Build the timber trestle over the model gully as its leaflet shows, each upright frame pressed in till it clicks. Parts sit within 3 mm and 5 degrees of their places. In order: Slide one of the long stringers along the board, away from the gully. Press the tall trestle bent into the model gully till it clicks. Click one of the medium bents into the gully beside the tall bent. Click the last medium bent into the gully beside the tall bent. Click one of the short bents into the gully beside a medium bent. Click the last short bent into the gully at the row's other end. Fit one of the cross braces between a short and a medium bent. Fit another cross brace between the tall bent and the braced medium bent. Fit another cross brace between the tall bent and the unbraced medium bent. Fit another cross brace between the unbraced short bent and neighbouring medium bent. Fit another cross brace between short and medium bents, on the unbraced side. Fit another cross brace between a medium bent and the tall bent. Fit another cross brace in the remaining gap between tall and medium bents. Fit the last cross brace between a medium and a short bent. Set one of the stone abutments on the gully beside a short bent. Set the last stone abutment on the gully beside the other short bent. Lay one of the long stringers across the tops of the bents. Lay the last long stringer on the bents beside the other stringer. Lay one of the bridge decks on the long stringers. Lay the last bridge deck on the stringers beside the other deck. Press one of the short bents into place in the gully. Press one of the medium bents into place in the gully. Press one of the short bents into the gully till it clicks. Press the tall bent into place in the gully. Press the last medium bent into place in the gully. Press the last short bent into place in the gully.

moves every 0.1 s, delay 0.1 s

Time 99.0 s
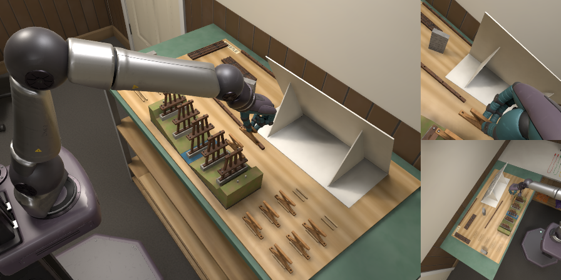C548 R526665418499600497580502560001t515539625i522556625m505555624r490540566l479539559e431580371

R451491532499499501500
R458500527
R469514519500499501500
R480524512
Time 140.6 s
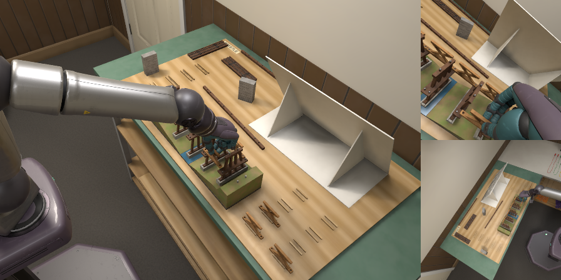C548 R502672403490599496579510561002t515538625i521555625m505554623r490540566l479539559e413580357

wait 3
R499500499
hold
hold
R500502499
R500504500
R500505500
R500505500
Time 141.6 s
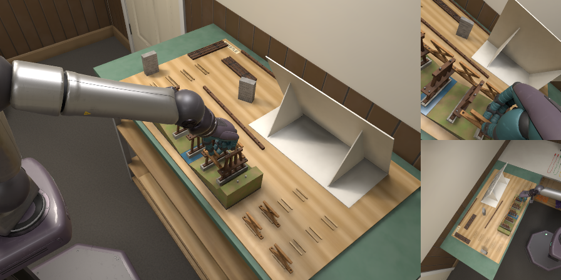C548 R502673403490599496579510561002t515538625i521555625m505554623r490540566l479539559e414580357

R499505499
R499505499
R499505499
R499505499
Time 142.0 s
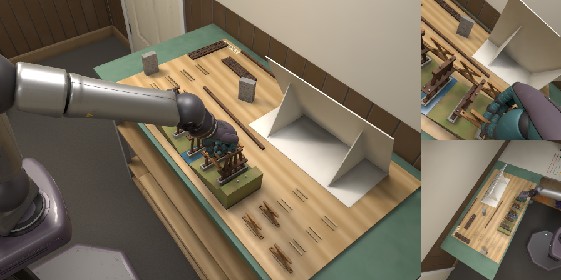C548 R503675403490599496579510561002t515538625i521555625m505554623r490540566l479539559e415580357

R499504500
hold
hold
hold
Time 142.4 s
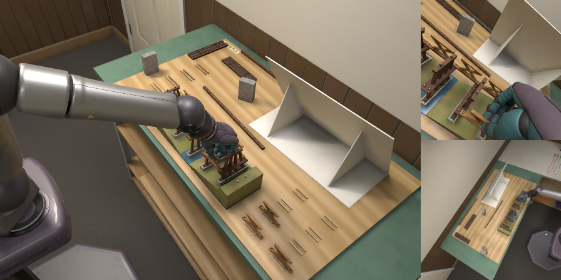C548 R503677403490599496579510561002t515538625i521555625m505554623r490540566l479539559e415581357

Rt500502499i500497499m500498499
Rt500501500i500501500m500500501
Rt500498500i500503500m500502500
R499498499t500497500i499505500m500505500
R500489499t500490499i500509500m500510500
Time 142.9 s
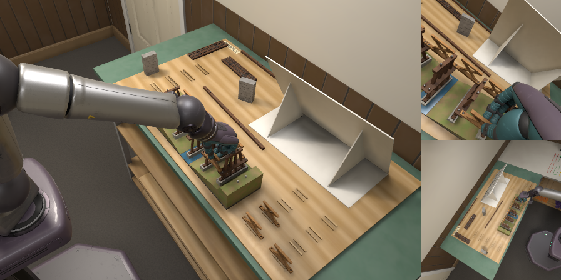C548 R503677403490599496579510561005t515536625i521556625m504555624r490540566l479539559e415581357

R501479498t500492499i502506500m501509501
R506468494t500496499m501504501
R512464489500500499500i502501501
R523472481501500498500m501500501
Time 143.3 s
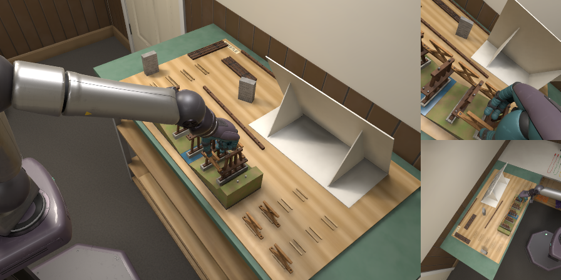C548 R503673402490599496579510561021t515528625i522563625m505564624r490540566l479539559e413580357

R532485474501501497500
R540503468501501497500
R544516465501502497500
R545527464501502497500
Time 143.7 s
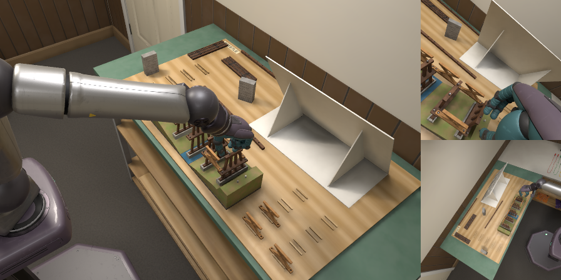C548 R512665395493600497579507560021t515528624i523564626m506565625r490540566l479539559e417581355

R543533465501502496500
R541538467
R539541468501501496500
R537543470501502496500e536534477
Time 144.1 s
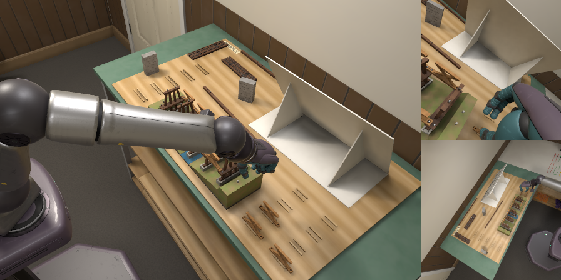C548 R527675384496600498581504559021t515528624i523564626m506565625r490540566l479539559e429589349

R534542472
R526537478
R518530486500501498500
R509519493
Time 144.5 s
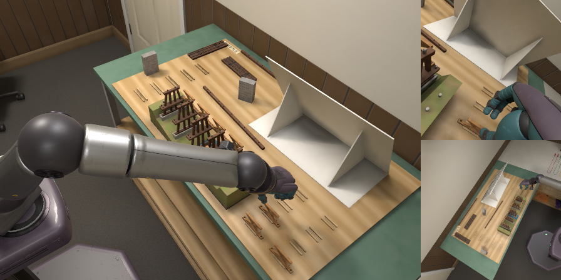C548 R539689375499600499582502558021t515528624i523564626m506565625r490540566l479539559e440600342

R503509497
R500502499500500499500
hold
hold
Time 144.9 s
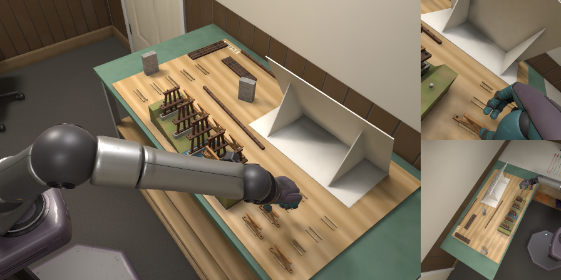C548 R541694373500600499582500557021t515528624i523564626m506565625r490540566l479539559e442603341

R499499500
R499503500
R499510500
R498516500
R498519500
R498515500
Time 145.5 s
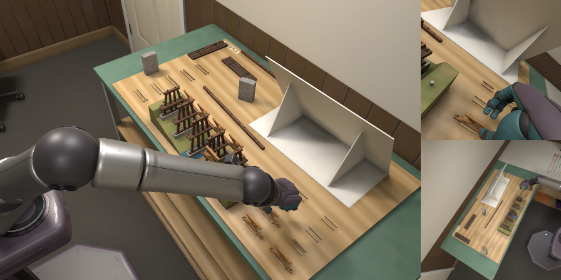C548 R541697373500600499582500557021t515528624i523564626m506565625r490540566l479539559e443605340

R499509500
hold
hold
hold
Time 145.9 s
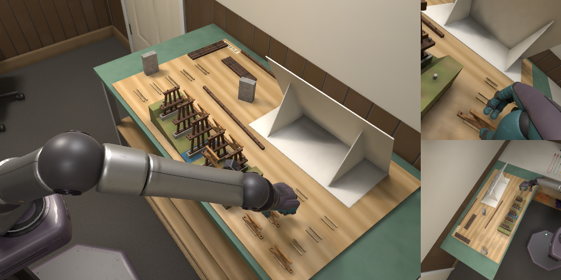C548 R541701373500600499582500557021t515528624i523564626m506565625r490540566l479539559e445606339

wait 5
Rt500504501i499497500m499496500
R499499501
Rt500506500i499497500m499496499
Rt501508499i499496499m499495499
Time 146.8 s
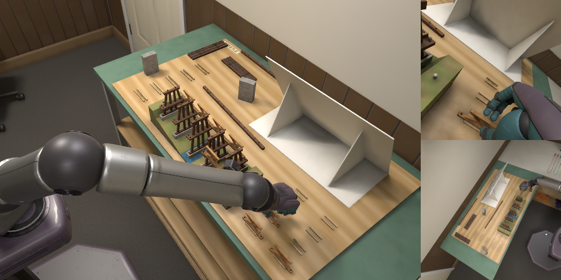C548 R541701373500600499582500557015t515532625i522562626m505561625r490540566l479539559e445606339

Rt501508499i499496499m499495499
Rt501506499i499496499m499496499
Rt501504499i500496499m500495498
Rt500506499m500495498
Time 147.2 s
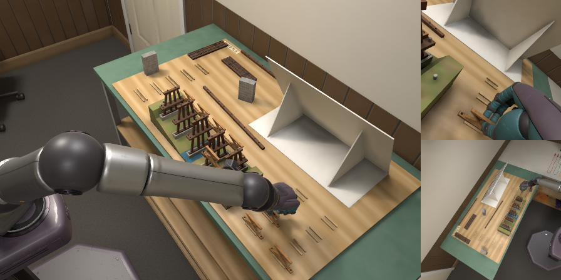C548 R541701373500600499582500557004t516538624i521557625m504557624r490540566l479539559e445606340

Rt500509498i500497500m500494498
Rt500511497m500494497
Rt500511496i499496499
Ri499494498
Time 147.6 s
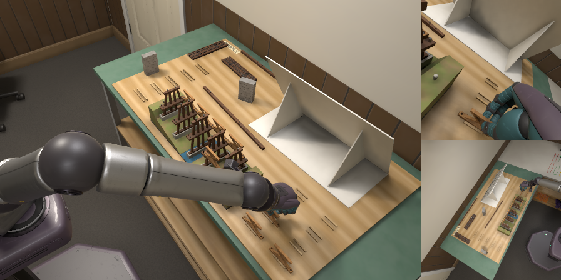C548 R541701373500600499582500557002t515539625i522557625m504556624r490540566l479539559e445606340

Rm501494497
hold
R499494500
R498485500
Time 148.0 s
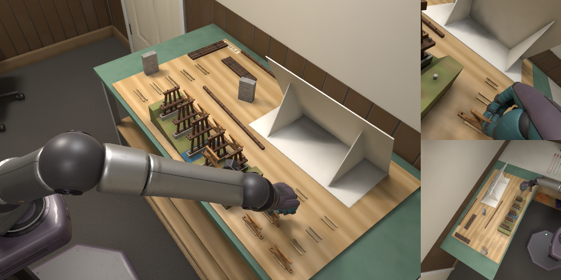C548 R541701373500600499582500557002t515539624i521556625m504555624r490540566l479539559e445606340

R499477500
R498474500
R499478500
R499486500
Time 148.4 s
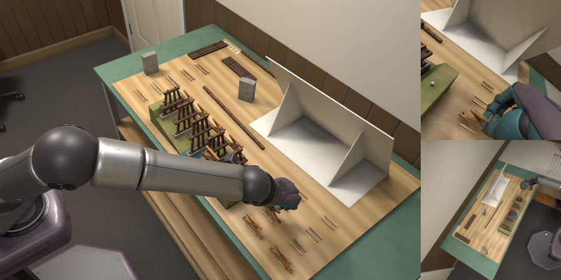C548 R541694373500600499582500557001t515539624i521556625m504555624r490540566l479539559e443604340

hold
hold
R499498500
hold
R499497500
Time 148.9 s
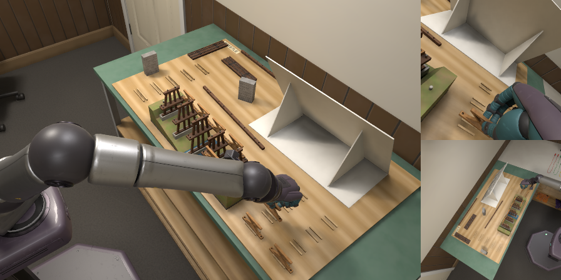C548 R541692373500600499582500557001t515539624i521556625m504555624r490540566l479539559e442603341

R499488500
R498476500
R496458502
R493445505
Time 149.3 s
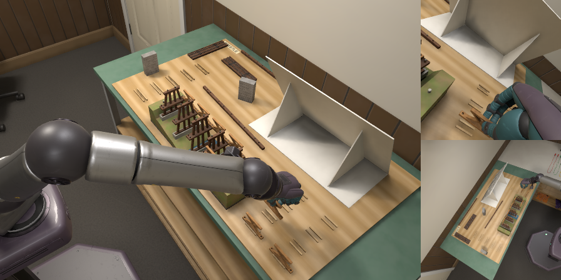C548 R541689373500600499582500557001t515539624i521556625m504555624r490540566l479539559e441601341

R486437512500499500500
R478437519
R468443528500498500500
R460451535
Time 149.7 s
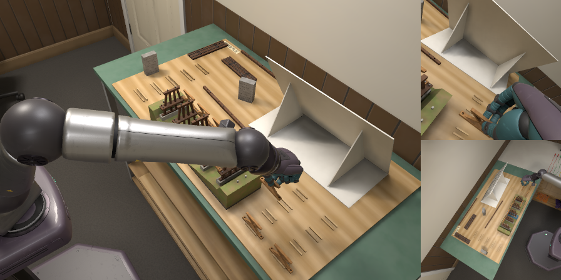C548 R537668377500600499581500558001t515539624i521556625m504555624r490540566l479539559e434594345

R453461540500498500500
R450469544501498500500
R447476546501498500500
R446481547500498500500
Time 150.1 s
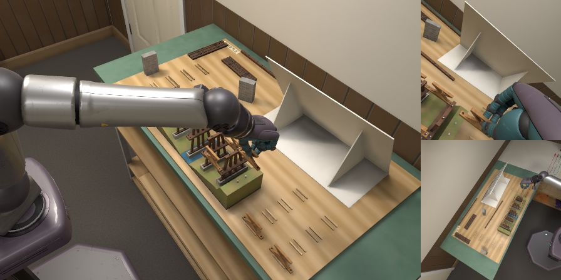C548 R523656390501600500580499560001t515539624i521556625m504555624r490540566l479539559e420584351

R445486547500498501500
R445492548500497501500
R447502546500497501500
R450513543500497500500
